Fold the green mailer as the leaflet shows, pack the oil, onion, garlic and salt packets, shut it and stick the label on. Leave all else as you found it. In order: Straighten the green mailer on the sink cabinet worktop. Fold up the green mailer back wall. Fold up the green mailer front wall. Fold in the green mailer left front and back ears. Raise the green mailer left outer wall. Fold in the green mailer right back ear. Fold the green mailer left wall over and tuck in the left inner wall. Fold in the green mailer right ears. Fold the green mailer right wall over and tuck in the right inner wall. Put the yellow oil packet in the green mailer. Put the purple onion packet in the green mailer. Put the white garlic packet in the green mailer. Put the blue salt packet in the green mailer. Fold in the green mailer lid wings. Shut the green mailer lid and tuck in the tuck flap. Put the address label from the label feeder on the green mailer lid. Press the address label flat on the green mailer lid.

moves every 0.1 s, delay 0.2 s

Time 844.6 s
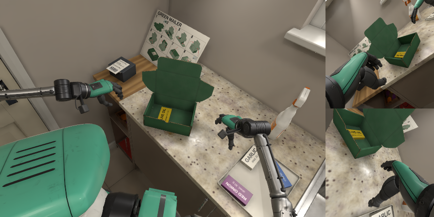C549 R575671364506600504470498595096t515483620i521611621m504611622r488612619l472607600e579641257 L458657396530593523426538444036t515479624i521427626m503428626r487427621l473424610e348612339

R503502470499481500500
R503502468500481500500
R504504465499481500500
R504505463499482501500
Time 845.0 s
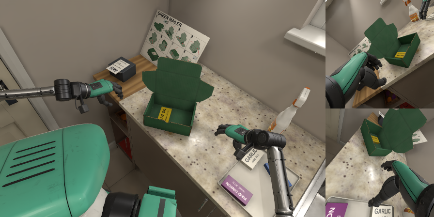C549 R576672350505600506445498583096t515483620i521611621m504611622r488612619l472607600e577646250 L458657396530593523426538444036t515479624i521427626m503428626r487427621l473424610e348612339

R506509461499487501500
R508513459499492500500
R509514460499496500500e484515475
R509515463e483515477
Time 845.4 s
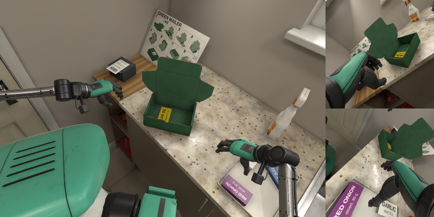C549 R578676334503600507429497570096t515483620i521611621m504611622r488612619l472607600e571651240 L458657396530593523426538444036t515479624i521427626m503428626r487427621l473424610e348612339

R509516464e482513478
R508515467e482510479
R505509479
hold
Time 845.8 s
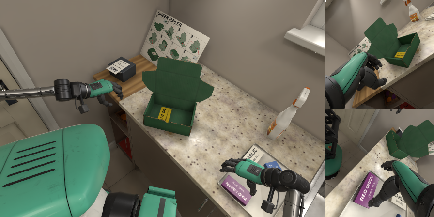C549 R581682319503600507428498570096t515483620i521611621m504611622r488612619l472607600e565656232 L458657396530593523426538444036t515479624i521427626m503428626r487427621l473424610e348612339

R500500500
hold
R500502500t500497498i500503498m500503498r500503498l500504497
R502511498
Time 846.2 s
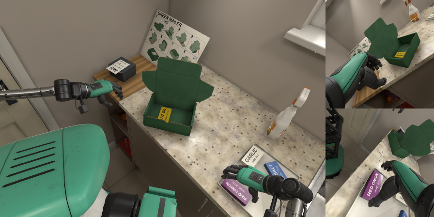C549 R582684316503600506428498570096t515483620i521611621m504611622r488612619l472607600e562658229 L458657396530593523426538444036t515479624i521427626m503428626r487427621l473424610e348612339

R504520497i500502499
R503519499l499503498
R501514499
R502508498
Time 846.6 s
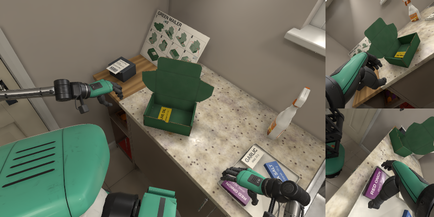C549 R583690315503600506428498570096t515480618i521614619m504614621r488614617l473610599e561658228 L458657396530593523426538444036t515479624i521427626m503428626r487427621l473424610e348612339

R504504496
R505501495
R505500495
R505500496
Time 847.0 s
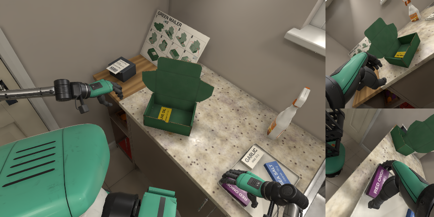C549 R584693314503600506428498570096t515480618i521614620m504614621r488615617l472612597e560658227 L458657396530593523426538444036t515479624i521427626m503428626r487427621l473424610e348612339

R504500497
R500501500
R497503502
hold
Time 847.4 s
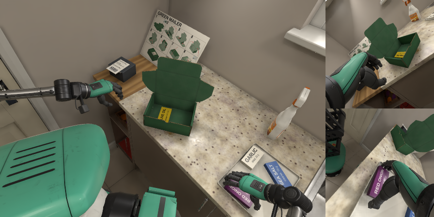C549 R586693313503600506428498570096t515480618i521614620m504614620r488615617l472612597e560658227 L458657396530593523426538444036t515479624i521427626m503428626r487427621l473424610e348612339

hold
hold
Rt500505503i500495503m500495503r500495503l500491506
Rt500509505i500490505m500490505r500490504
Rt500503501i500498501m501500500r500495503l500496503
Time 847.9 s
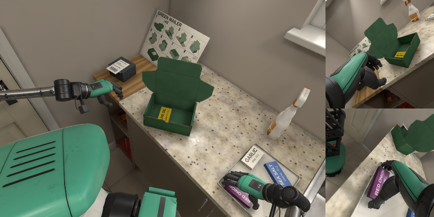C549 R585694313503600506428498570096t515481619i521613620m504613621r488614618l472610599e560658227 L458657396530593523426538444036t515479624i521427626m503428626r487427621l473424610e348612339

Rt500508502i500497501m500500499r500496502l500499501
Rt500514503i500495501m500499499r500501500
Rt500512503i500494502r500499500
Ri500493502m500498501r500497501
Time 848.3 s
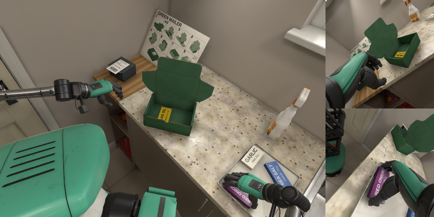C549 R585694313503600506428498570096t515487622i521609622m504610622r488609621l472604602e560658227 L458657396530593523426538444036t515479624i521427626m503428626r487427621l473424610e348612339

Rm500497501
Ri500492503r500497501
Rt499509502r500497501
hold
R500497500e500503501
R500492500e501502502
R498482501e502499502
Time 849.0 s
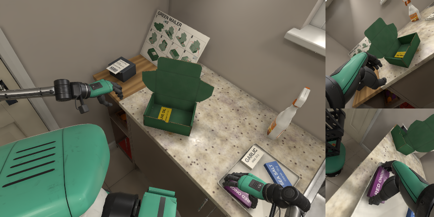C549 R585694313503600506428498570096t515488622i521609622m504609623r488609621l472604603e560658227 L458657396530593523426538444036t515479624i521427626m503428626r487427621l473424610e348612339

R495470502e504496503
R492467511500505500500e507496507
R490472528499512500500
R488479540499517500500
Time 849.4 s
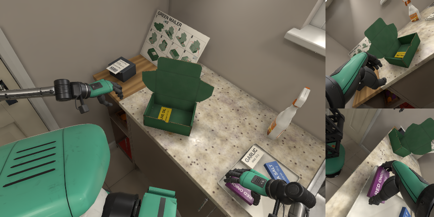C549 R584684314504600506429498570096t515488622i521609622m504609623r488609621l472604603e561658228 L458657396530593523426538444036t515479624i521427626m503428626r487427621l473424610e348612339

R488485544500518500500
R488488545501519500500
R487489545501519499500e516488524
R486490545500519499500e516488525
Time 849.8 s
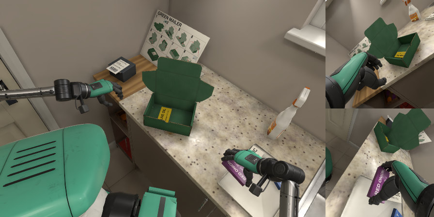C549 R579675334505600504452499588096t515488622i521609622m504609623r488609621l472604603e569652236 L458657396530593523426538444036t515479624i521427626m503428626r487427621l473424610e348612339

R486491546500519500500e516486529
R486491546501519500500
R487493546501519499500t498508502
R487494547501519499500
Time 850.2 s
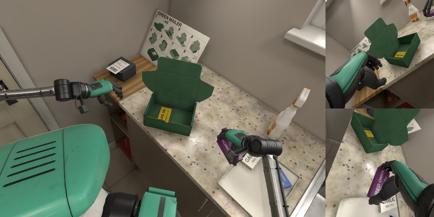C549 R573671354505600502478499598096t515488622i521609622m504609623r488609621l472604603e577645249 L458657396530593523426538444036t515479624i521427626m503428626r487427621l473424610e348612339

R487494547501519499500
R485495547501519499500
R482496548500519499500
R475497545500517499500
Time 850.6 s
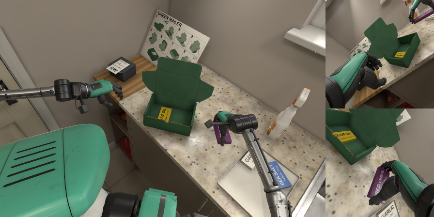C549 R568668374506600501507499600096t514487622i521608623m504609623r488609621l472604603e581636268 L458657396530593523426538444036t515479624i521427626m503428626r487427621l473424610e348612339

R465498538501513499500
R457499528501508499500t501509502e490484542 Le500500500
R451499518e489485536
R450500513e488488532
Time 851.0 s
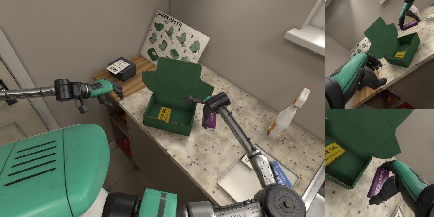C549 R556667390506600499525499597096t514487622i521608623m504609623r488609621l472604603e580631286 L458657396530593523426538444036t515479624i521427626m503428626r487427621l473424610e348612339

R452505513501499500500e486491532
R457508515t498505501i500494502m500499501r500499500
R462511515t498502500i500496501
R472510511t498501500m501500500
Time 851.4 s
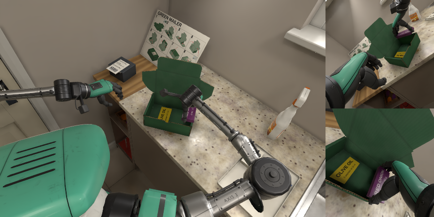C549 R533669398507600500526498597096t516487622i521609622m504609623r488609621l472604603e574625305 L458657396530593523426538444036t515479624i521427626m503428626r487427621l473424610e348613339

R487505505t499500499i500497501r501500500
Rt500504501i500494502m500499500r501498500
Rt500510502i499492502m499498500
hold
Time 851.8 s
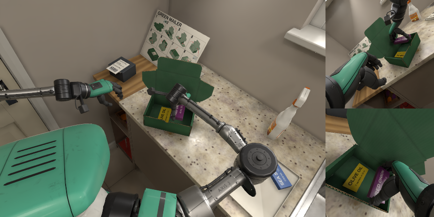C549 R526672402507600500526498597096t514486621i521608622m505609623r488609620l472604603e571625311 L458657396530593523426538444036t515479624i521427626m503428626r487427621l473424610e348612339

Rt500511503m500498501r499500500
R499501501t499508502i500492503m500497501r500499500
R499509504
R499519507
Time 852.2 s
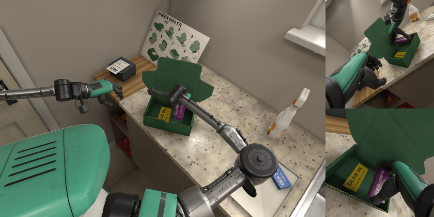C549 R526672402506600500525498597096t515487622i520608622m504609623r488609620l472604603e571625311 L458657396530593523426538444036t515479624i521427626m503428626r487427621l473424610e348612339

R499528506
R499533503e498508505
R500532500
R501528498
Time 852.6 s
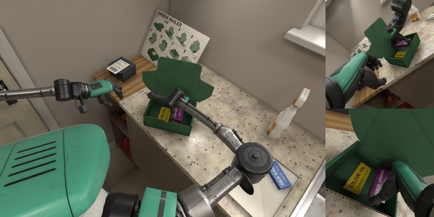C549 R525681404506600500525498597096t515487622i521609622m504609623r488609620l472604603e570627313 L458657396530593523426538444036t515479624i521427626m503428626r487427621l473424610e348612339

R501521498
R500514499
R500507500
R500502500
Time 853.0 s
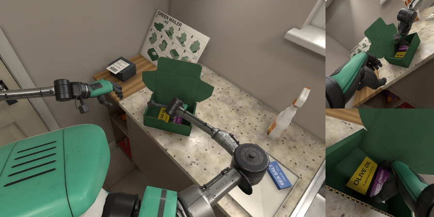C549 R525693404506600500525498597096t515487622i521609622m504609623r488609620l472604603e570632314 L458657396530593523426538444036t515479624i521427626m503428626r487427621l473424610e348612339

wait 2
Rt500506501i500493502m501498500r499499500
Rt500502501i500498501m500499500r500499500
Rt500499500i500501500m500501500r500501500
Rt500499499i500501499m500501499r500502499l500501499
R500500500m500501499
R500494500
